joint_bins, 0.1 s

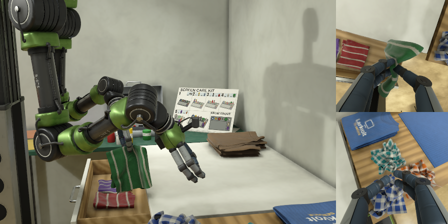R joints 41 0 119 47 -99 73, 487 -442 1009, 51 -24 -83, -36 -93 5, 8, tips 0 -13 146, 12 11 147, -12 12 147. L joints -43 -16 133 20 -74 141, 324 -42 979, 20 -7 -98, 16 -98 10, 0, tips 0 10 144, 12 -2 147, -12 -3 145. Torso joints 699. Base. Camera 292 -1324 1326, 14 98 -17, 99 -14 -2

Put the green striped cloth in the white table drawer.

128 128 128 128 128 128 15 128 128 128 128 128 128 128 128 128 124 125 125 126 132 134 0 128 128 128 128 128 128 128 128 128 128 128 128 128
